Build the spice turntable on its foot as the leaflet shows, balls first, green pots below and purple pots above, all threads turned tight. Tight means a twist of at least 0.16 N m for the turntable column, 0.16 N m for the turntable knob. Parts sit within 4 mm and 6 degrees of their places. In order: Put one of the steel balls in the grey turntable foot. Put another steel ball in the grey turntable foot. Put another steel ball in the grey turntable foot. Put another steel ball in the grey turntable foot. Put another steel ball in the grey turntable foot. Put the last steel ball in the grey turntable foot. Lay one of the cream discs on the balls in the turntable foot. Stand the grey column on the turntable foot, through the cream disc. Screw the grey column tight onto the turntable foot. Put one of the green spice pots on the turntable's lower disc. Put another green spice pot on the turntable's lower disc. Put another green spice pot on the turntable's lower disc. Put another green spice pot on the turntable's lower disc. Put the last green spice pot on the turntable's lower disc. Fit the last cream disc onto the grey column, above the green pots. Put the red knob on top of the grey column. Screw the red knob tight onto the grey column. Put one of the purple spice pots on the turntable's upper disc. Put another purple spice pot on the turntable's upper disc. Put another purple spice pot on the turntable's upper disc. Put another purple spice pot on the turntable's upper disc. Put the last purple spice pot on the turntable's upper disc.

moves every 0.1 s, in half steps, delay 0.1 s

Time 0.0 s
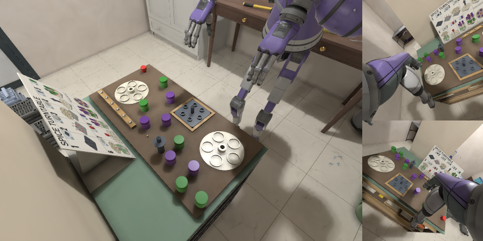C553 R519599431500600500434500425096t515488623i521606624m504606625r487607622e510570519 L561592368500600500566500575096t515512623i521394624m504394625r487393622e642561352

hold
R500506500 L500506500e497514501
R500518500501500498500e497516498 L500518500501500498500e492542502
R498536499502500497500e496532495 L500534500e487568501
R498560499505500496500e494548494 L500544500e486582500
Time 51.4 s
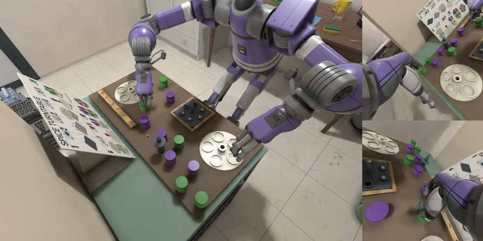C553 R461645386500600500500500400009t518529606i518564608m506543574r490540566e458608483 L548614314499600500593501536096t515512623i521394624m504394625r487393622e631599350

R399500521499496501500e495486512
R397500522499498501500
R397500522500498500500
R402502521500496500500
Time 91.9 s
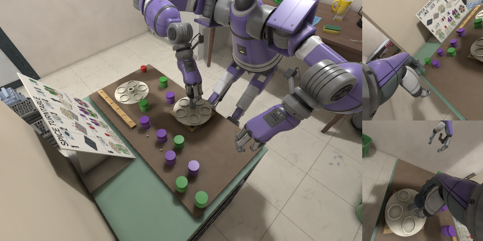C553 R509629382499600501539501408052t515513625i523580625m506581625r490540566e461571467 L547614315500600500594500535049t515486624i524421625m506421625r490460566e630598349

R499500499500414500500
R500502500500406500500e510554454
R501502499500398500500
R501500499500394500500e534530425
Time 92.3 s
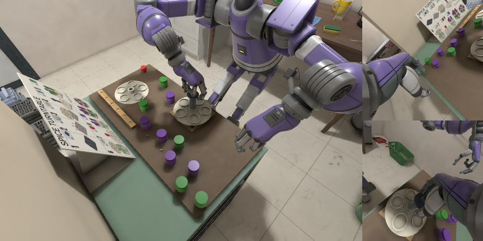C553 R509629382499600500587501451052t515513625i523580625m506581625r490540566e461581462 L547614315500600500594500535049t515486624i524421625m506421625r490460566e630598349

R500500500500396500500
R500500500501396501500
R500502500501394501500t500503500i500497500m500496500e565500413
R501500499500394503500t500505500i500495500m500495500
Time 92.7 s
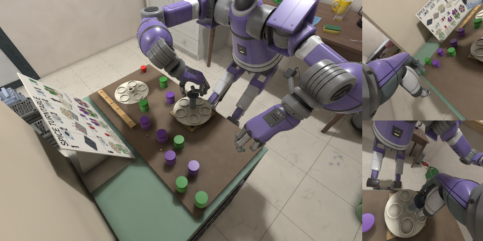C553 R509629382501600500597499525052t515513625i523580625m506581625r490540566e470587445 L547614315500600500594500535049t515486624i524421625m506421625r490460566e630598349

R500500500500404503500t500505500m500495500e565480433
R500500500500434503500t499500500i500495500m500495500
R499500499500470503500t499499500i500495500m500495500e522480482
Ri500495500m500495500
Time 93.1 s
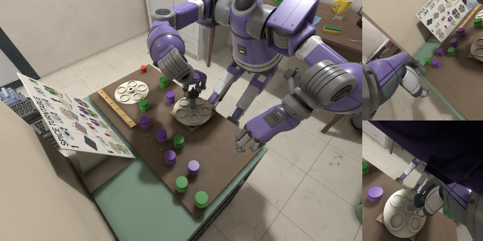C553 R509629382501600499568499573044t516515625i523575626m506575626r490540566e482584432 L547614315500600500594500535049t515486624i524421625m506421625r490460566e630598349

R497500500500504503500t500507499i500498499m500499499 L500500500
R497500500500526503500t501515498i500496499m500496499r500501498
R497500500500548503500t502522496i499493498m500493497r500500497
R499500501500576500500i499491498m500491497e449504549
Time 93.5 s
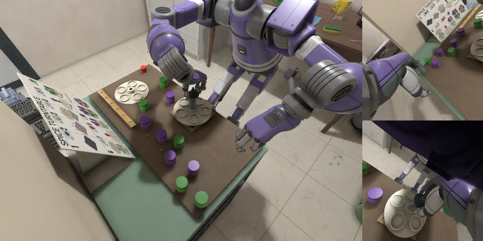C553 R509629382500600499575501566042t514517624i524574625m506574625r490541565e481583433 L547614315500600500594500535049t515486624i524421625m506421625r490460566e630598349

R499500501500598500500t503520496i499489498m500489497r500500497
R499500501500608500500r500500497
R499500501500610500500
R499500501499612499500r500500497e448478591
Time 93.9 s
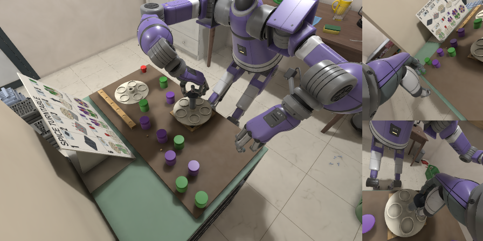C553 R509629382499600500600501503041t514518624i524573625m507574625r490540561e470584445 L547614315500600500594500535049t515486624i524421625m506421625r490460566e630598349

R499500501499610499500
R499500501499604499500
R499500501499598499500t504520496r500501498e491434554
R500500503499590499500
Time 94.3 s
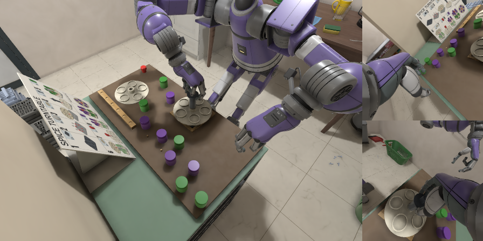C553 R509629381499600501573501432041t514518624i524574625m507574625r490540558e461577462 L547614315500600500594500535049t515486624i524421625m506421625r490460566e630598349

R500500503500580500500
R500500503500576500500r499501499e519440504
R500502503500580500500e508486491
R501500501500586500500e502518477
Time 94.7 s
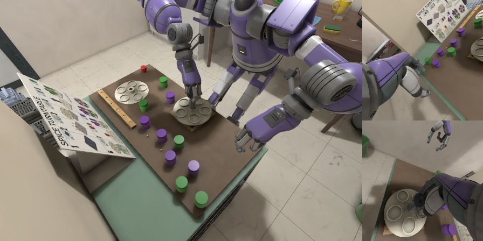C553 R509629382500600501523501403041t515518624i524574625m507574625r490542557e464563467 L547614315500600500594500535049t515486624i524421625m506421625r490460566e630598349

R501500501500592500500
R501500501501600501500
R503500500500608503500e547474423
R501500499500608503500
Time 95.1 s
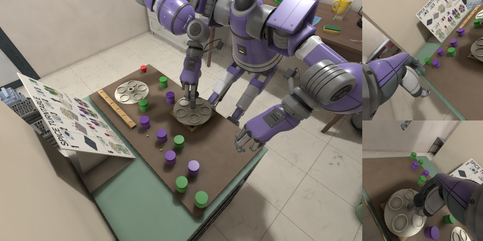C553 R509629382501600501456501410041t516518624i524574625m507574625r489542556e466564459 L547614315500600500594500535049t515486624i524421625m506421625r490460566e630598349

R501500499500608503500e565484416
R503500500501610501500
R503500500500590503500
R503500500500548503500
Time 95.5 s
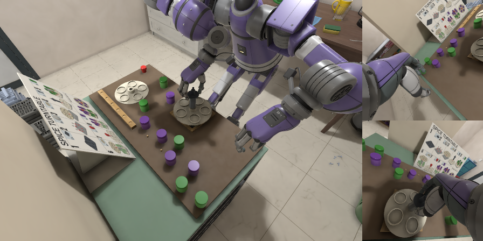C553 R509629382501600500405501467041t516518624i524574625m507574625r489542556e478561442 L547614315500600500594500535049t515486624i524421625m506421625r490460566e630598349

hold
R500500500500502500500t504520496i498489498r500501499
hold
Rt502511498i499494499m500494498
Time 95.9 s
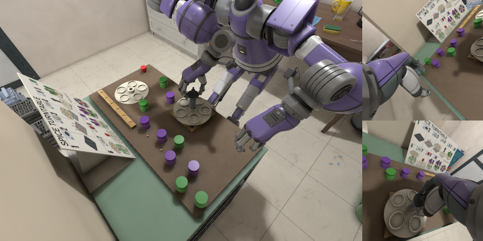C553 R509629382500600500402500479041t516518624i524574625m507573625r489543556e482562438 L547614315500600500594500535049t515486624i524421625m506421625r490460566e630598349

R501500499500498500500t500501500i500499500m500499500r500499501
R500500500500496500500t499499500i501501500m500501500
R500500500500494500500t499499500i500502500m500502500
R501500499500472500500t500498500i500502500m500502500e486492517
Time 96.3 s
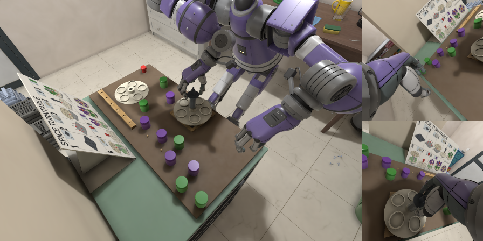C553 R509629382500600500403500477044t516516624i524575625m506575625r489542556e482562438 L547614315500600500594500535049t515486624i524421625m506421625r490460566e630598349

R501500499500432500500t500498500i500502500m500503500
R499500501500400500500t499496500i500504500m500505500r500499503e443498570
R499500501501390499500t499498500r500499505
R499500501501388499500m500502500r501498506e438516587
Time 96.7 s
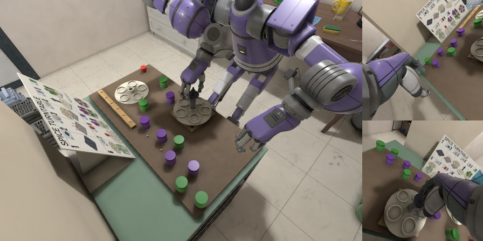C553 R509629382500600501427500431051t516513624i524579625m506579625r490541558e475561446 L547614315500600500594500535049t515486624i524421625m506421625r490460566e630598349

R500500500499388499500r500499506
R500500500499394499500t500501500e459522571
R499500501499404499500r500500503e475514550
R500498500499412499500
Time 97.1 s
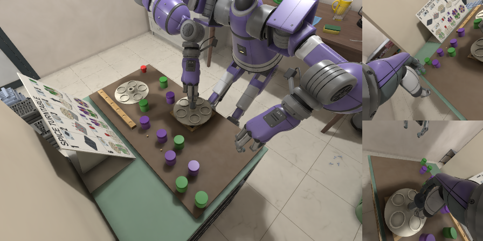C553 R509629382499600501498501400052t515513624i524580625m506580625r490540565e464565462 L547614315500600500594500535049t515486624i524421625m506421625r490460566e630598349

R499500499500418497500
R499500499500420497500e483560503
R499500499499420499500
R499500499500410500500
